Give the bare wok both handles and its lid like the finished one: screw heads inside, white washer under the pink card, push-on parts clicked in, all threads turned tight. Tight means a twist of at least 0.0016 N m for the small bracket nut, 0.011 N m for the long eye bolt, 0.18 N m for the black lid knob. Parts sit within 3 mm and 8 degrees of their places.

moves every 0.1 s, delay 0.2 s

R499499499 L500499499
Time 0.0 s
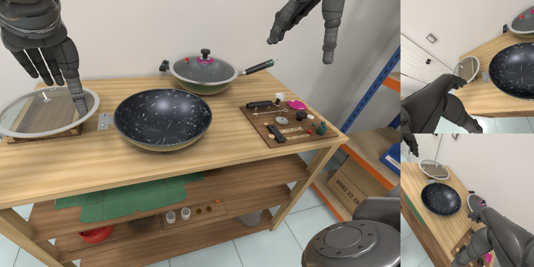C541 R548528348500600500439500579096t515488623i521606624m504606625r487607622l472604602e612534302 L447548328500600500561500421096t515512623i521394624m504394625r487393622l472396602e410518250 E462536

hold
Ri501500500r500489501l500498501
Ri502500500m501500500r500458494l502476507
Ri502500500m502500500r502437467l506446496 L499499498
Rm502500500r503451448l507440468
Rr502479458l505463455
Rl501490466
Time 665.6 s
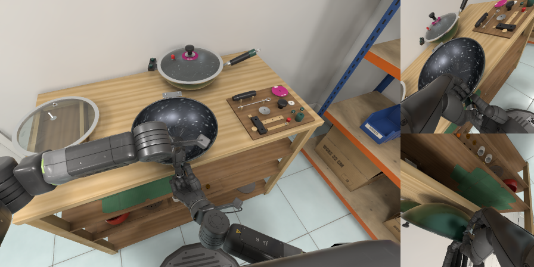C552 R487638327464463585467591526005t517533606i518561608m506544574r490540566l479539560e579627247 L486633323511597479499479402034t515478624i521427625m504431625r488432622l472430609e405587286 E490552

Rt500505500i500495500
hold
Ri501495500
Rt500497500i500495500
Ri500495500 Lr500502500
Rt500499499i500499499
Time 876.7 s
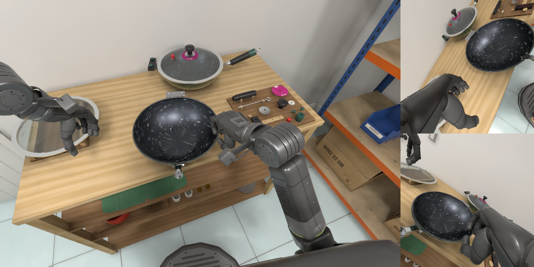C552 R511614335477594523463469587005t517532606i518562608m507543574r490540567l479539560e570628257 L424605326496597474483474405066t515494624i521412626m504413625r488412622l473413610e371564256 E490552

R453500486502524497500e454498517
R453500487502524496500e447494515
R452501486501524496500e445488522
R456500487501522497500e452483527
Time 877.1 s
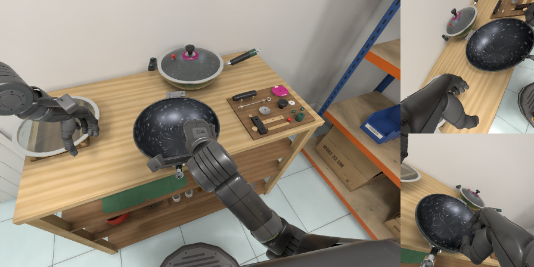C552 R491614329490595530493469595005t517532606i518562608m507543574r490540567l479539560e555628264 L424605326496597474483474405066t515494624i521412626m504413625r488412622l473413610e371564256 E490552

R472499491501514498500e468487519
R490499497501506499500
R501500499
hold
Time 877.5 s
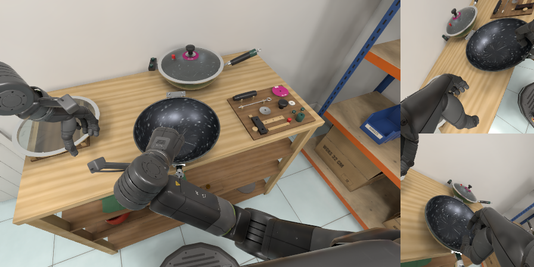C552 R470617330503594533517467593005t517532606i518562608m507543574r490540567l479539560e528625278 L417607331496597474483474405066t515494624i521412626m504413625r488412622l473413610e364566261 E490552

hold
hold
hold
Rt500497504i499504506m499501503
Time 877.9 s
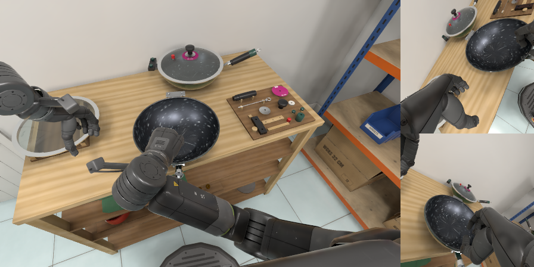C552 R477615325503594533516467593005t517532606i518562608m507543574r490540567l479539560e535623273 L424605326496597474483474405066t515494624i521412626m504413625r488412622l473413610e371564256 E490552

Rt500486514i499517515m499503520
Rt499470518i501532516m498523542
Rt497465512i503535508m500555544
R501499500t500475504i505524501m500551528
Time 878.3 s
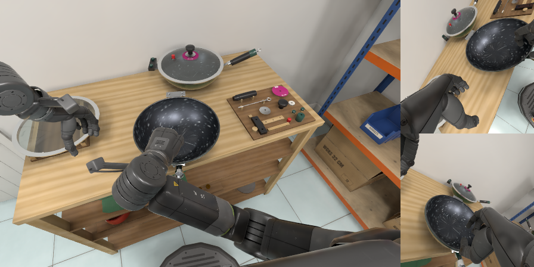C552 R470617330503594533516467593021t518523617i517574621m506544589r490540567l479539560e528625277 L417607331496597474483474405066t515494624i521412626m504413625r488412622l473413610e364566261 E490552

Rt499485498i505510498m502533507
Rt499493498i504503499m501515499
Rm501509499
hold
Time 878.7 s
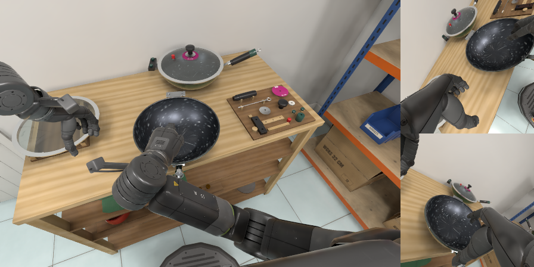C552 R477615325503594533516467593095t516491624i522603625m506599626r490540567l479539560e535623273 L424605326496597474483474405066t515494624i521412626m504413625r488412622l473413610e371564256 E490552

Rt500499500
hold
R500500499t500510501i500497500m500494500
R499503498t500512501i500491500m500489500e500499504
R496506496500501499500t500514501i500492499m500488500e500497507
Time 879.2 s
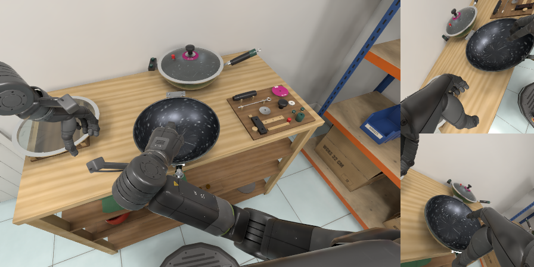C552 R477615325503594533516467593096t515487623i524602625m506606625r490540567l479539560e535623273 L424605326496597474483474405066t515494624i521412626m504413625r488412622l473413610e371564256 E490552

R494509495500503499500i500494498m500488500e499495510
R492510494500503499500i500493499m500488500e497494511
R492511494500503499500t500503498i500488500m500488500e496495509
R493510494500503499500t500508499i500487500m500488500e494497504
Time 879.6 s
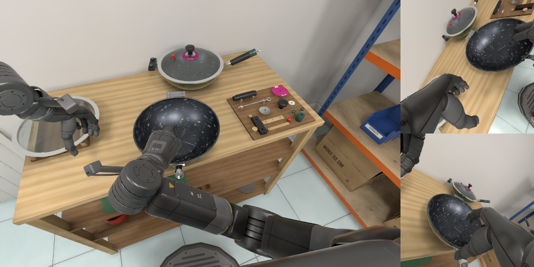C552 R475617324504594533518467593074t515504626i523592625m506592625r490540567l479539560e535621275 L424605326496597474483474405066t515494624i521412626m504413625r488412622l473413610e371564256 E490552

R495508495500502499500t500512500i500488500m500488500
R497505496500501499500t500512500i500488500m500488500
Rt500511500i500490500m500495500
Rt500510500i500495500m500495500
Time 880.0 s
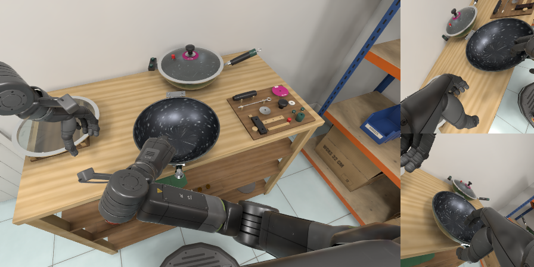C552 R464624327507594533521466592051t515511624i523577625m506576625r490540567l479539560e526623282 L417607331496597474483474405066t515494624i521412626m504413625r488412622l473413610e364566261 E490552

Rt500502500r500500499l500500499
Rt501515497i499491498m500489497r500500498l500500498
Rt500502500i500499500m500499500r499500500l500499500
Rt501508498i500497499m500497499r499500500l501500500
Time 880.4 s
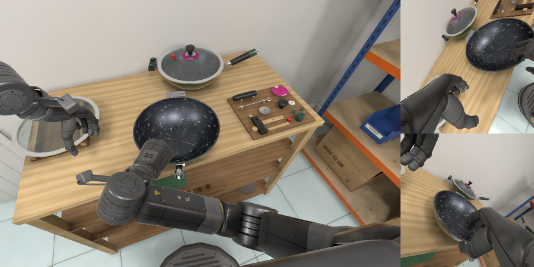C552 R464625326508594533521466592031t515523624i523568625m506568625r490540566l479539560e526623282 L417607331496597474483474405066t515494624i521412626m504413625r488412622l473413610e364566262 E490552

Rt500497501i501504501m500504501r500500501l500500501
Rm500503501
hold
hold
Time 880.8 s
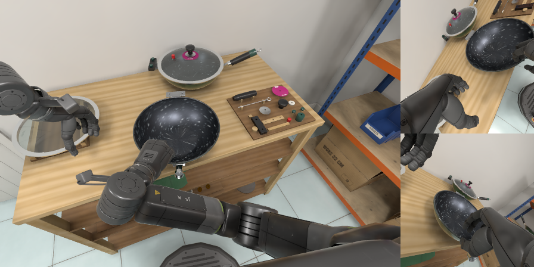C552 R464625326508594533521466592022t515529623i524566625m506565624r490540566l479539560e526623281 L417607331496597474483474405066t515494624i521412626m504413625r488412622l473413610e364566262 E490552

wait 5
R502503501
R502507502e505499504
R503513504e508498509
R503516506e509497512
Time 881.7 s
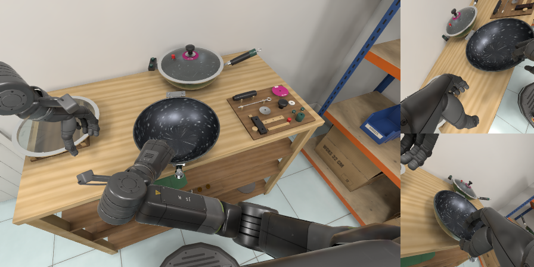C552 R464626327508594533521466592026t515527624i524567625m506567625r490540566l478539560e526623281 L417607331496597474483474405066t515494624i521412626m504413625r488412622l473413610e364566262 E490552

R503518507e509497513
R502517506e508495513
R502513504e506496510
R502509503500501501500e504497507
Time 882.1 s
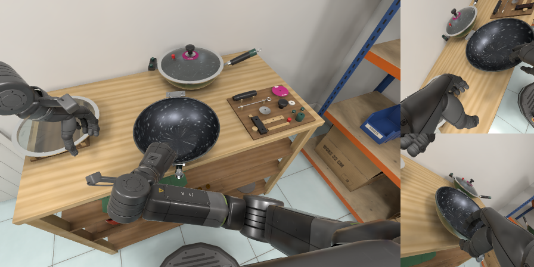C552 R472631324508594533521466592026t515527624i524567625m506567625r490540566l478539560e539619282 L424605326496597474483474405066t515494624i521412626m504413625r488412622l473413610e371564256 E490552

R501505502
R501501501500500500500
hold
hold
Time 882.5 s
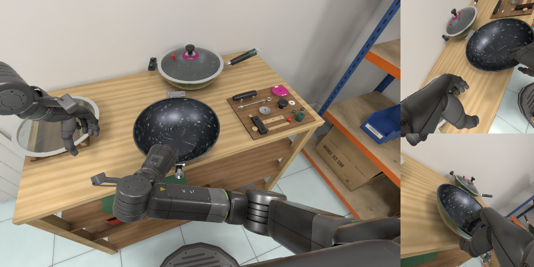C552 R472634325508594533522466591026t515527624i524567625m506567625r490540566l478539560e540618284 L424605326496597474483474405066t515494624i521412626m504413625r488412622l473413610e371564256 E490552

Rt500504500i500495500m500495500
hold
Rt500504500i500495500m500495500
Rt500503500i500495500m500495500
Rt500503500i500495500m500495500
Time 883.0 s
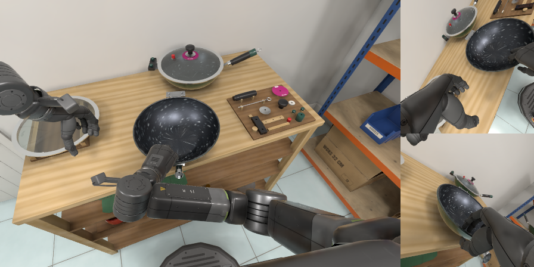C552 R472634325508594533521466592019t515530624i524564625m506564625r490540566l478539560e540618284 L424605326496597474483474405066t515494624i521412626m504413625r488412622l473413610e371564256 E490552

Rt500503500i500495500m500495500
Rt500503500i500495500m500495500
Rt500503500i500495500m500495500
Rt499503501i500499500m500495500
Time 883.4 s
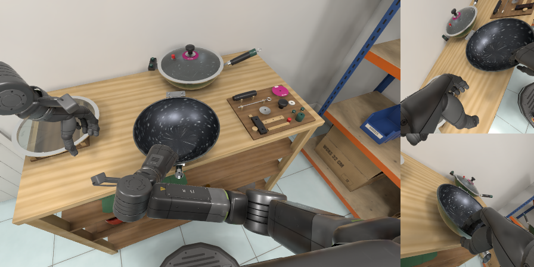C552 R472634325508594533521466592010t515533624i524558626m506558625r490540566l478539560e540618284 L424605326496597474483474405066t515494624i521412626m504413625r488412622l473413610e371564256 E490552

Rt499504500m500499499
Rt500505500m500500499
Rt500506499
Rt500503500i499498500
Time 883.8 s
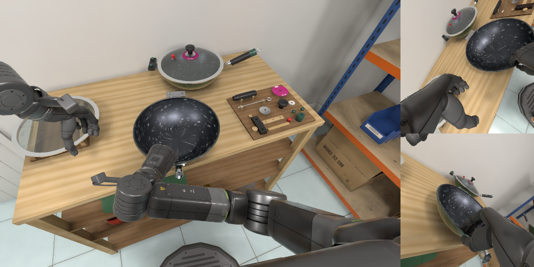C552 R472634326508594533521466592003t515537625i524556626m506554626r490540566l478539560e540618284 L424605326496597474483474405066t515494624i521412626m504413625r488412622l473413610e371564256 E490552

Rt501509497i498493498m499494498r500500499l501500499
Rt502518492i497488495m499489495r500500497l501500497
Rt503525487i497485493m499486492
Rr500500497l501500497
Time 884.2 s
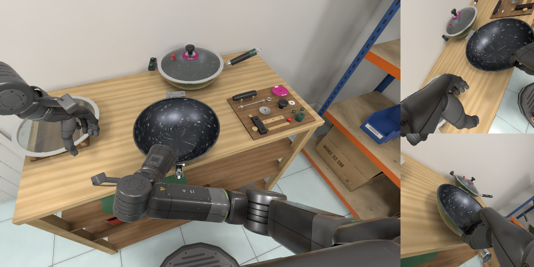C552 R472634326508594533521466592000t515541624i523555626m506554626r490540566l479539559e540618284 L424605326496597474483474405066t515494624i521412626m504413625r488412622l473413610e371564256 E490552

R502499498500498500500t503525488i497486494m498487493r500500497l501500497
R504498498500494500500r500500497
R508498498500490500500r500500497l500500498
R511499499500485501500
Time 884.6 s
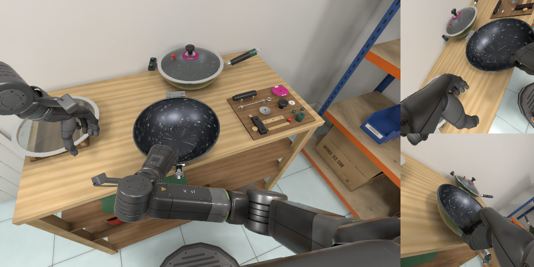C552 R472634325507594533520466592000t515542623i523554625m504553625r490540561l479539555e540618284 L424605326496597474483474405066t515494624i521412626m504413625r488412622l473413610e371564256 E490552

R513499500500482501500t504526488r500501497l500500498
R514499501500481500500e538495510
R513499502500481500500e539492511
R513499504500481500500t502527487i498485493m503491495r499501499l500501499e539490510
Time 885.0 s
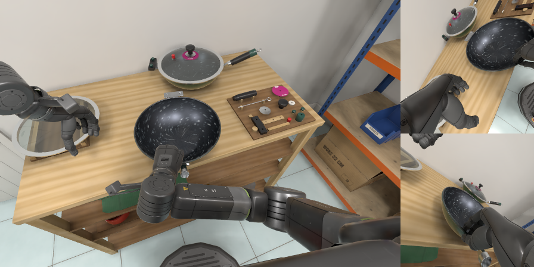C552 R469636330499594534499466594000t515541624i522554625m502551624r491540558l479539553e544621291 L417607331496597474483474405066t515494624i521412626m504413625r488412622l473413610e364566262 E490552

R513499505500481500500e539489509
R513499506500481500500t500526487i497484493m501493496r500501499l500501499e539486509
R513499508500481500500m499494497r500501499l500501499e540483510
R512499509500481501500e539480509
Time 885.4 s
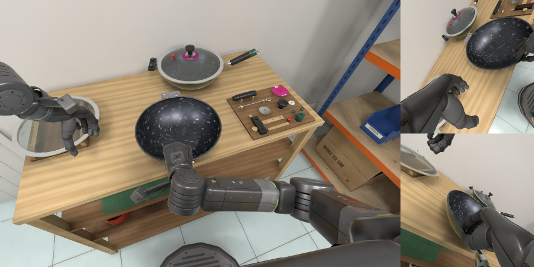C552 R481634326491594533474466590000t518540624i525555626m507549623r490541557l479540552e568615290 L424605326496597474483474405066t515494624i521412626m504413625r488412622l473413610e371564256 E490552

R512499510500481501500e537478509
R511499511500480500500t497526488m500495498r500501499l500501500e535475509
R510499512500480500500e532473509
R510499512500481500500e529472509
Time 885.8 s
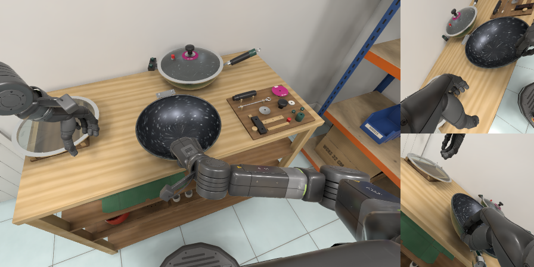C552 R485634330482594529451466580000t518541624i523556626m506549623r490542556l478541551e583607294 L424605326496597474483474405066t515494624i521412626m504413625r488412622l473413610e371564256 E490552

R510499513500481501500t495527487i497482492m499497498e525471510
R510500515500480501500
R510500515500480500500t494527487m499499500
R510499516500480500500t493527487i496482493m500501501
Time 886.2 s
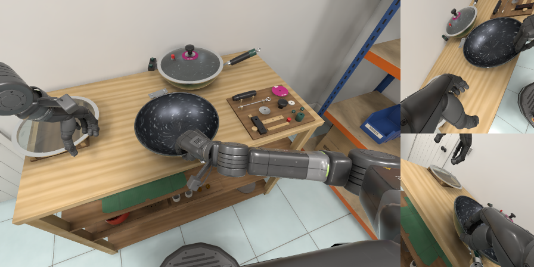C552 R488634334475594523431466564000t519540624i524557626m506547622r490543556l478542551e595596297 L424605326496597474483474405066t515494624i521412626m504413625r488412622l473413610e371564256 E490552

R510500516500480500500t492527487i496483493m500495496
R511500515500480500500
R510500512499482501500t491526487i497481492
R508500510499487501500
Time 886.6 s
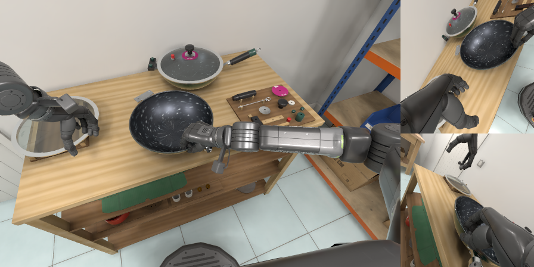C552 R492634340470594515416466542000t520540624i524557626m507547623r490543556l478542551e601582303 L423605326496597474483474405066t515494624i521412626m504413625r488412622l473413610e371564256 E490552

R504500509500491500500i496483493m498494497
R501501505500491500500t489528486m499498499
R506500510501491500500
R511498518502488499500e456444521
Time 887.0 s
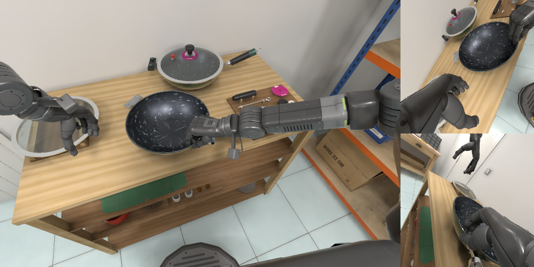C552 R495634344466594509410465527000t521539624i526556626m506545621r490543556l478542551e598561312 L424605326496596474483474405066t515494624i521412626m504413625r488412622l473413610e371564256 E490552

R512498522501485499500t489527486i496483493e462464514
R509498520499481499500e469485510
R509499521499480499500e473501509
R507499521500480499500e474508508
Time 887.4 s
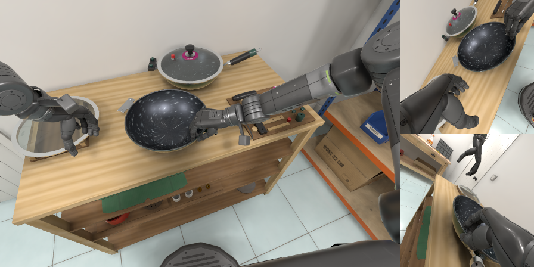C552 R499634352465593505407464511000t520540624i525557626m506546621r490543556l478542551e584541320 L424605326496596474483474405066t515494624i521412626m504413625r488412622l473413610e371564256 E490552

R505500521500480499500e474517508
R502499519500483499500e475520506 Le500501500
R501499514500487500500t488528486m499498500e478518505
R500499506500492500500e487512502 Le500498501
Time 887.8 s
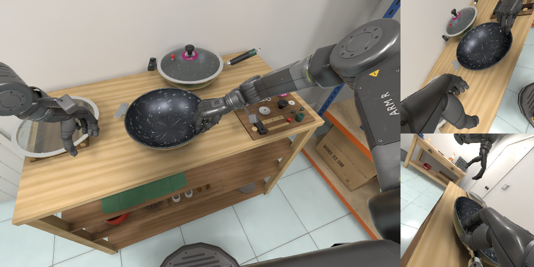C552 R502634362466594494407466484000t520540624i525557626m506545621r490543556l478542551e571546324 L423605325496597474483474405066t515494624i521412626m504413625r488412622l473413610e371564255 E490552

hold
hold
hold
hold
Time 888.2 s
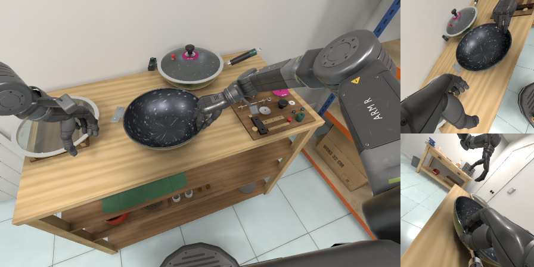C552 R503634364467594492409466478000t519539624i525557626m505545622r490543556l478542551e569549324 L424605325496597474483474405066t515494624i521412626m504413625r488412622l473413610e371563255 E490552

Rt490524489i497486495
Rt495510496i499494498m500499499
Rt500499500i500501500m500501500
Ri500501500
Rt499499500i500502500m500502500
